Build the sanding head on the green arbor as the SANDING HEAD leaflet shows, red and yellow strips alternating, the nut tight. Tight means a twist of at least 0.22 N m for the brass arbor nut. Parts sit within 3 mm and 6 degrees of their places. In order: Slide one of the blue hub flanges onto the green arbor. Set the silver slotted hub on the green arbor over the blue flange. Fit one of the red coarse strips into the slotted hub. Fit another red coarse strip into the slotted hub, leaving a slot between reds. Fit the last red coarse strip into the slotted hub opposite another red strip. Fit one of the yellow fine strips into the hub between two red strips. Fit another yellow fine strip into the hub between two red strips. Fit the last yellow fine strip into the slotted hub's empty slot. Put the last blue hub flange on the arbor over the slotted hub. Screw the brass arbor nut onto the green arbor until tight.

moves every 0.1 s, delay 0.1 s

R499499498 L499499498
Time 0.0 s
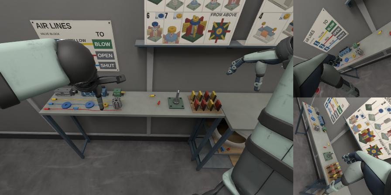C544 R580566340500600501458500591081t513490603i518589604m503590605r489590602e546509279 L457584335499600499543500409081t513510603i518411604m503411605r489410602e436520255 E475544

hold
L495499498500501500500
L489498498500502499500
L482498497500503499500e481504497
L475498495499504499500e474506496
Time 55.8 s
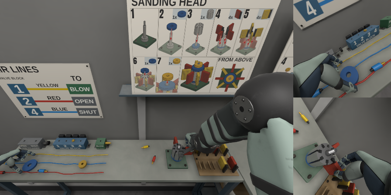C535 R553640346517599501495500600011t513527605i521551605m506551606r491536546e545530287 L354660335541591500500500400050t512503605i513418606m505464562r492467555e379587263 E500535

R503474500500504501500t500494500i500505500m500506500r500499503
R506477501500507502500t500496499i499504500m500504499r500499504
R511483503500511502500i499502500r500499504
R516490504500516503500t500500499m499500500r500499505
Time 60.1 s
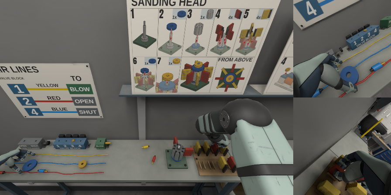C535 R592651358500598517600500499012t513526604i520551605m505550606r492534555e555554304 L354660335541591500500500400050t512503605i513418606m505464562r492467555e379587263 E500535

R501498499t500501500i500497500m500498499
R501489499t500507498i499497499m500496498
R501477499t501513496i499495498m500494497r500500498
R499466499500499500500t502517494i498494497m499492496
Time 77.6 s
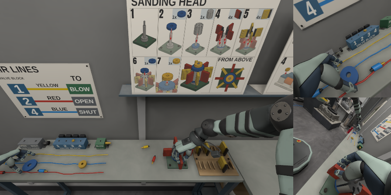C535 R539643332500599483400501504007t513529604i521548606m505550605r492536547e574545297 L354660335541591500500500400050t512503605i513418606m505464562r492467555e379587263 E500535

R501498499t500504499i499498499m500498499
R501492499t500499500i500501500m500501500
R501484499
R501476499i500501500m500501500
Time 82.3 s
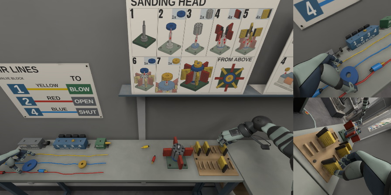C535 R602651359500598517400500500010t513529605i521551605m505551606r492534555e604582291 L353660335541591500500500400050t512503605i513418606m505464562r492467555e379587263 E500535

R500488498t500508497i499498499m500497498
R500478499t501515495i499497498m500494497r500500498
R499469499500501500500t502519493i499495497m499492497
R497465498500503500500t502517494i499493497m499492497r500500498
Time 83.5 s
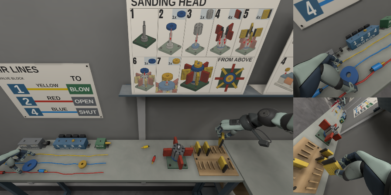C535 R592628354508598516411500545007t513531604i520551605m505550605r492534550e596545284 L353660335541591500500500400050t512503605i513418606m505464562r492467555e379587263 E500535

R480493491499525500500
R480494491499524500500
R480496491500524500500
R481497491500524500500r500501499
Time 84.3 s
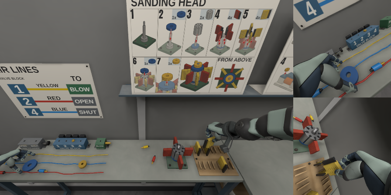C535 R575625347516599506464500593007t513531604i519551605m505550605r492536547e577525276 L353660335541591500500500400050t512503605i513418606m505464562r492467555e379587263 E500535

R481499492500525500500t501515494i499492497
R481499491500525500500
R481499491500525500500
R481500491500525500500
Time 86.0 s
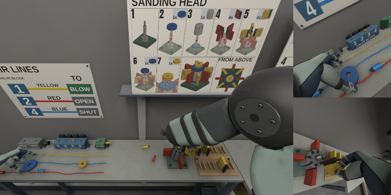C535 R550627336513599489569499572007t512530605i520550605m505550605r492536547e538526281 L354660335541591500500500400050t512503605i513418606m505464562r492467555e379587263 E500535

R502500499
R503500500
hold
hold
Ri499493498m500491496
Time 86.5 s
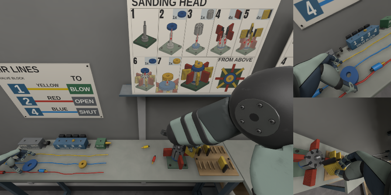C535 R550627336513599489569499572007t512530605i520550605m505550605r492536547e538526281 L354660335541591500500500400050t512503605i513418606m505464562r492467555e379587263 E500535

hold
R500500498501499501500
R500501497503498502500
R500503497504498502500
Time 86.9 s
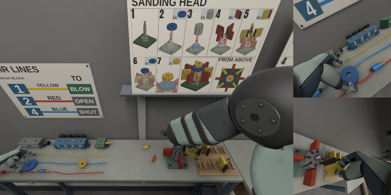C535 R550628336512599489569499573007t512530605i520550605m506550605r492536547e538526281 L354660335541591500500500400050t512503605i513418606m505464562r492467555e379587263 E500535

R500504497
R500505498
R501505499
R501505500
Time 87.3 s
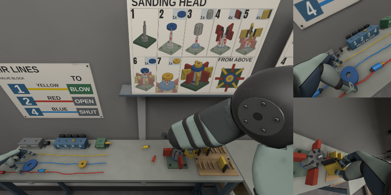C535 R549629335511599493567498574007t512530605i520550605m506550605r492536547e539526281 L354660335541591500500500400050t512503605i513418606m505464562r492467555e379587263 E500535

R501505499
R500499499
hold
hold
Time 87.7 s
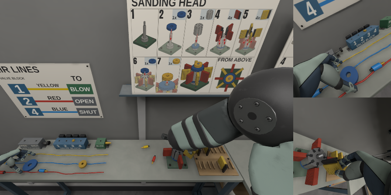C535 R550630336511599493567498574007t512530605i520550605m506550605r492536547e538527282 L354660335541591500500500400050t512503605i513418606m505464562r492467555e379587263 E500535

hold
hold
hold
R501497499t502516495i499494498
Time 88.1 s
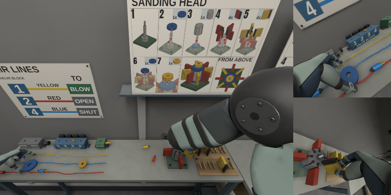C535 R550630335511599493567498574007t512530605i520550605m506550605r492536547e539527281 L354660335541591500500500400050t512503605i513418606m505464562r492467555e379587263 E500535

R501496499
R501496499
hold
hold
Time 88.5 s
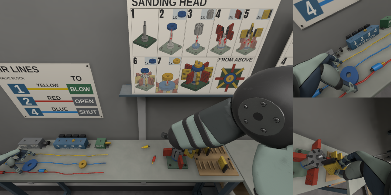C535 R550629335511599493567498574007t512530605i520550605m506550605r492536547e539526281 L354660335541591500500500400050t512503605i513418606m505464562r492467555e379587263 E500535

hold
R501501500
R502502501498500500500
R502503501
R502504500499500501500
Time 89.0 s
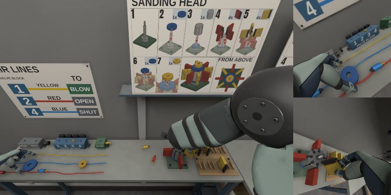C535 R550629336511599493567498574007t512530605i520550605m506550605r492536547e539526281 L354660335541591500500500400050t512503605i513418606m505464562r492467555e379587263 E500535

R501504499
R501504499
R501504499
hold
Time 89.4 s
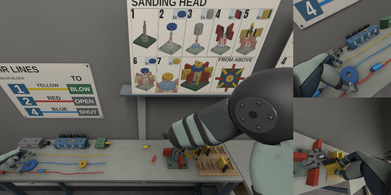C535 R550631336510599491567500574007t512530605i520550605m506550605r492536547e539527282 L354660335541591500500500400050t512503605i513418606m505464562r492467555e379587263 E500535

hold
hold
R500504498500501500500
R500510498
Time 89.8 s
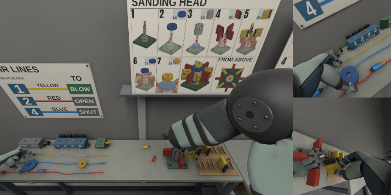C535 R550632336510599491567500574007t512530605i520550605m506550605r492536547e539528283 L354660335541591500500500400050t512503605i513418606m505464562r492467555e379587263 E500535

R500515499
R500517499500501500500
R500517498
R500515498500501500500
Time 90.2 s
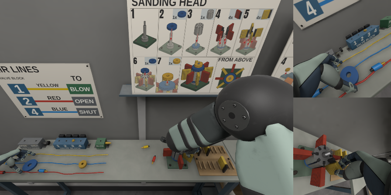C535 R549638336510599490568500573007t513530605i520550605m506550605r492536547e538531286 L354660335541591500500500400050t512503605i513418606m505464562r492467555e379587263 E500535

R501512498
R501508498500501500500
R501504499
hold
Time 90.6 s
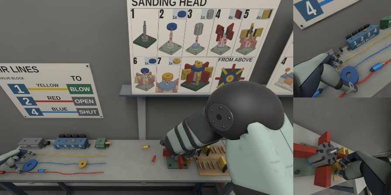C535 R549643335510599490569500572007t513531605i520550605m506550605r492536547e536535290 L354660335541591500500500400050t512503605i513418606m505464562r492467555e379587263 E500535

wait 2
Rt501508498i500497499m499495498
R501498499t499500500i500499500m500499500
R501492499t500499500i500501500m500501500
R501485499
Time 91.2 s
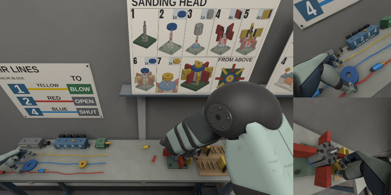C535 R549643335510599490569500572009t513529605i520551605m505550605r492536547e536535290 L354660335541591500500500400050t512503605i513418606m505464562r492467555e379587263 E500535

R501477498t500500499i500501500m500501500
R501473499t500499500i500501500m500501500
R503474501501502501500t500497500i500503500m500504500
R506477504501505502500m500503500
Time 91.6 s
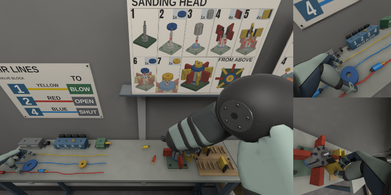C535 R549634335510599490569500572012t513528605i520552605m506552605r492536547e538530285 L354660335541591500500500400050t512503605i513418606m505464562r492467555e379587263 E500535

R510483509503510503500t500497500m500501500r500499503
R515489514504514504500t500499499i500499500m500499500r500498505
R518495517505518504500r500498505
R521499519507521504500r500499505
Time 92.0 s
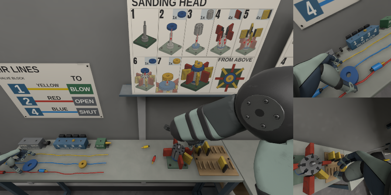C535 R553627339505600493578500562017t513525605i520555605m506554605r492535550e542527283 L354660335541591500500500400050t512503605i513418606m505464562r492467555e379587263 E500535

R521503519508522504500
R522508519508523503500r500500503
R521515519508523502500
R520521519509522502500
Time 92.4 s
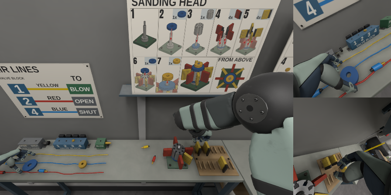C535 R561628348498600503594500534016t513525604i520553605m506553605r492534555e545532289 L354660335541591500500500400050t512503605i513418606m505464562r492467555e379587263 E500535

R518527516508519501500
R516529513506516500500
R511527509505511500500
R507521505503507500500
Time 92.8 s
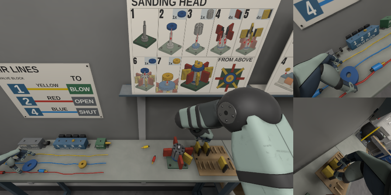C535 R568639356499599514600500506016t513525604i520553605m506553605r492534556e547544299 L354660335541591500500500400050t512503605i513418606m505464562r492467555e379587262 E500535

R503511501502503500500
R502503499
hold
hold
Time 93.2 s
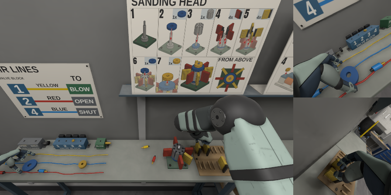C535 R570645358500598518600500500016t513525604i520553605m506553605r492534556e547549302 L354660335541591500500500400050t512503605i513418606m505464562r492467555e379587262 E500535

R500506500t500498500i500502500m500502500
R499512500t500495500i500505500m500505500
R499515499t500496500
R500514499
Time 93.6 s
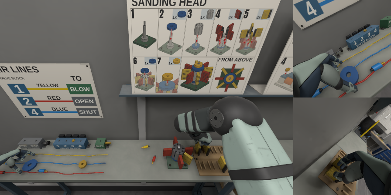C535 R569647358500598517600500500020t513523604i520555605m506555605r492534556e547551303 L354660335541591500500500400050t512503605i513418606m505464562r492467555e379587263 E500535

R501509499
hold
R501499499500501500500
hold
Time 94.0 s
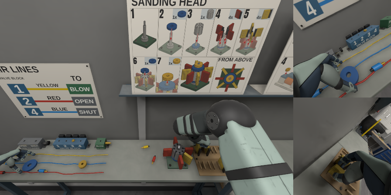C535 R569651358500598518600500500025t513521604i520558605m506558605r492534556e547554304 L354660335541591500500500400050t512503605i513418606m505464562r492467555e379587262 E500535

hold
R501500499t500502500i500498500m500498500
Rt500505500i500495500m500495500
Ri500495500m500495500
Rt500504500i500495500m500495500
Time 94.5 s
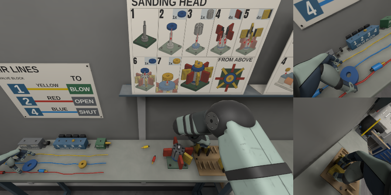C535 R569651358500598517600500499023t513522604i520557605m506557605r492534556e547555304 L354660335541591500500500400050t512503605i513418606m505464562r492467555e379587262 E500535

Rt500504500i500495500m500495500
Ri500495500m500495500
Rt500504500i500494500m500495500
R501498499t500499500m500499500
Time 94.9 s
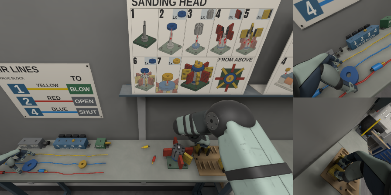C535 R569651358500598517600500499010t513527604i520550606m506550606r492534556e547555304 L354660335541591500500500400050t512503605i513418606m505464562r492467555e379587262 E500535

R501489499t500506498i499497498m500497498r500500499
R501478499t501513496i499496498m499495497r500500498
R499468498500499500500t502518494i499495498m499493497r500500497
R497462498500498500500i499494498
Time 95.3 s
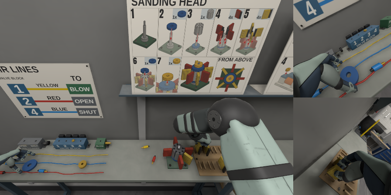C535 R569647358500598517600500499008t512527604i520548605m506549605r492534555e547551302 L354660335541591500500500400050t512503605i513418606m505464562r492467555e379587262 E500535

R493459499500495501500i498492497m500492497r500500498
R487458499500491501500m500492496r500500498
R479459497500487500500r500500498
R473462497500483500500
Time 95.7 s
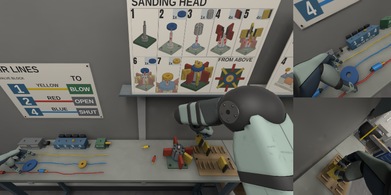C535 R566630358498598517600501507007t513529604i520549605m506549606r492534552e546539295 L354660335541591500500500400050t512503605i513418606m505464562r492467555e379587262 E500535

R468469497500480500500r500500498
R466477496500478501500
R464486496500477501500
R463493497500477501500r500501498
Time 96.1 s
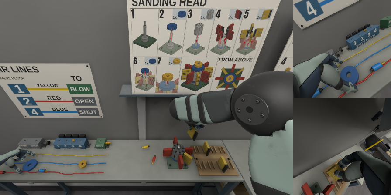C535 R553617357494598516594500534007t513529604i519549605m506549605r492534550e543529286 L354660335541591500500500400050t512503605i513418606m505464562r492467555e379587263 E500535

R463498497500477500500
R465501496501478501500
R471506496500482501500
R479511497500487501500r500501499
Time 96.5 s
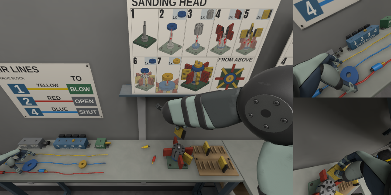C535 R537616355489598513577500563007t513529604i519549605m506549605r492535548e541526281 L354660335541591500500500400050t512503605i513418606m505464562r492467555e380587263 E500535

R487518498500492500500
R494521499500496500500
R499520499
R501516499
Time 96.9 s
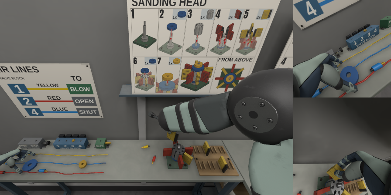C535 R530623355487599511568501573007t513529604i519549605m506549605r492536547e539528283 L354660335541591500500500400050t512503605i513418606m505464562r492467555e379587263 E500535

R501509498501500501500
R501503498
hold
hold
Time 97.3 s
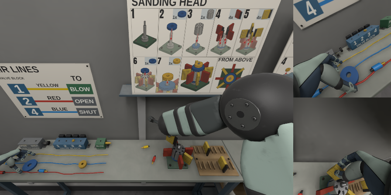C535 R529627355486598512568501574007t513529604i519549605m506549605r492536547e539530286 L354660335541591500500500400050t512503605i513418606m505464562r492467555e379587263 E500535

R501500499500500499500
R501501500500500497500
R500502500501500496500
R499504499501500497500
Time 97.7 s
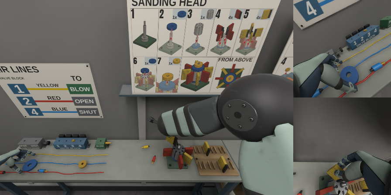C535 R530628355488599512568500574007t513529604i519549605m506549605r492536547e537531286 L354660335541591500500500400050t512503605i513418606m505464562r492467555e379587263 E500535

R500504499e500506506
R501504499e505505507
R502504499e505505507
R502504499e502505505
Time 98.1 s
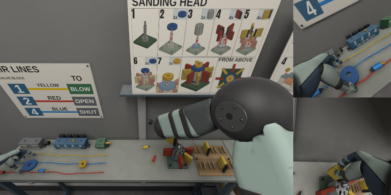C535 R529630355491599512568497574007t513529604i519549605m506549605r492536547e537533287 L354660335541591500500500400050t512503605i513418606m505464562r492467555e380587263 E500535

R501504499
hold
hold
hold
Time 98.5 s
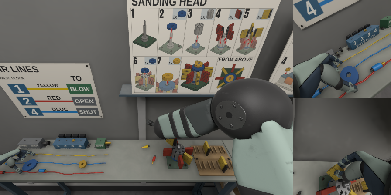C535 R529631355491599512568497574007t513529604i519549605m506548605r492536547e538534289 L354660335541591500500500400050t512503605i513418606m505464562r492467555e379587263 E500535

R501505499
R501510499
R501515499
R502517499501501501500
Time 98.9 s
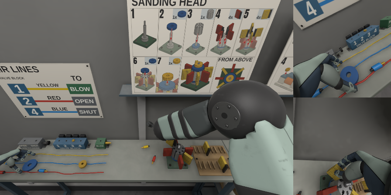C535 R529633355491599512568497574007t513529604i519549605m506548605r492536547e537535290 L354660335541591500500500400050t512503605i513418606m505464562r492467555e379587263 E500535

R502517499
R502516499500501500500
R502512499500501500500
R502508499e502509508
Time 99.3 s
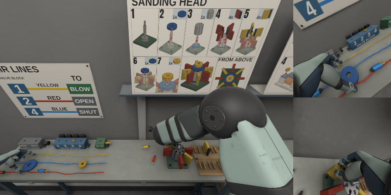C535 R530641355490599513569497573007t513529604i519549605m506548605r492536547e536540293 L354660335541591500500500400050t512503605i513418606m505464562r492467555e379587263 E500535

R501504499e504507506
hold
R501500499
hold
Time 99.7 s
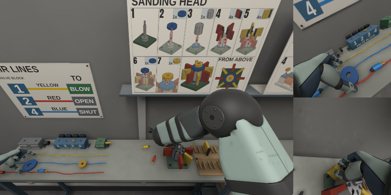C535 R530643355490599513569497572007t513529604i519549605m506548605r492536547e537542295 L354660335541591500500500400050t512503605i513418606m505464562r492467555e379587263 E500535

Rt500511496i500494498m499495498
Rt500504499i500498499m500498499
R501498499t500499500i500501500m500501500
R501492499
R501484499i499501500m500501500
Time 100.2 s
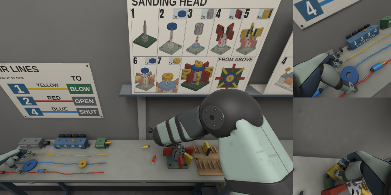C535 R530643355490599513569497572009t513528604i520549605m506549605r492536547e537542295 L354660335541591500500500400050t512503605i513418606m505464562r492467555e379587263 E500535

R501476499t500499500i499501500m500501500
R502473498t500498500i500502500m500502500
R508474497500502500500i500502500
R515477495500505500500t500499500i500502500m500502500r500499502
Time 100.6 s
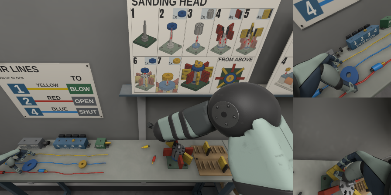C535 R530634355490599513569497572012t513526604i519551606m506551605r492536547e539536291 L354660335541591500500500400050t512503605i513418606m505464562r492467555e379587263 E500535

R525483493499509500500r500499504
R535489490498513499500t500501500r500499506
R544495487498516499500i501500500
R550499485498518500500r500499504
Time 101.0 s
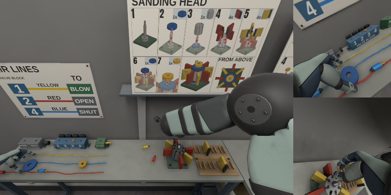C535 R540627353492599513577498563015t513525604i519553606m506553605r492534551e544531287 L354660335541591500500500400050t512503605i513418606m505464562r492467555e379587263 E500535

R552503484498519500500
R551505484498519499500r500500502
R550510484498518499500
R550515485498518500500
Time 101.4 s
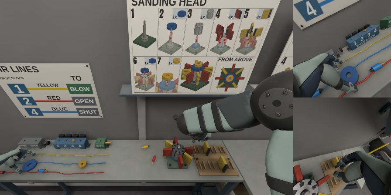C535 R558627347495599512590499543014t513526605i520553606m506553605r492533554e552530288 L354660335541591500500500400050t512503605i513418606m505464562r492467555e379587263 E500535

R549519486498518500500
R547520486499517500500
R542522487499515500500
R535522489499513500500
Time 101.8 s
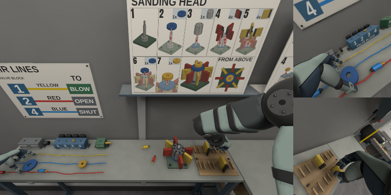C535 R581635341499599510599500515014t513526605i520553606m506553605r492534555e562534291 L354660335541591500500500400050t512503605i513418606m505464562r492467555e379587263 E500535

R525520492499509500500
R515517495500505500500
R507510497500503500500
R503503498
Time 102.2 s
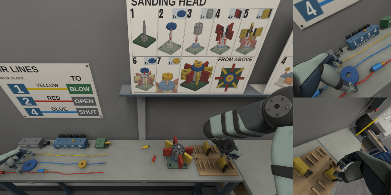C535 R592644338500600509600500501014t513526605i520553606m506553605r492534555e567541295 L354660335541591500500500400050t512503605i513418606m505464562r492467555e379587263 E500535

hold
hold
R500505499t500499500i500501500m499502500
R500512499t500495500i500505500m499505500
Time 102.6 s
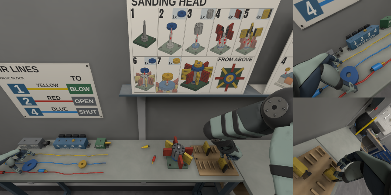C535 R593645337500600509600500500014t513526605i520553606m506553605r492534555e567541296 L354660335541591500500500400050t512503605i513418606m505464562r492467555e379587263 E500535

R500515499m500505500
R500514499
R500509498
R501503499
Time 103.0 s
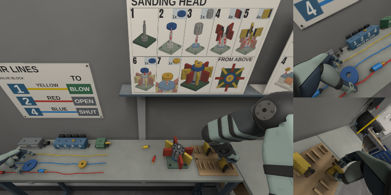C535 R592651337500600509600500500024t513521604i520558606m505558605r492534555e567545299 L354660335541591500500500400050t512503605i513418606m505464562r492467555e379587262 E500535

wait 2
Rt500502500i500497500m500498500
Rt500505500i500494500m500495500
Ri500494500m500495500
Rt500505500i500493500m500494500
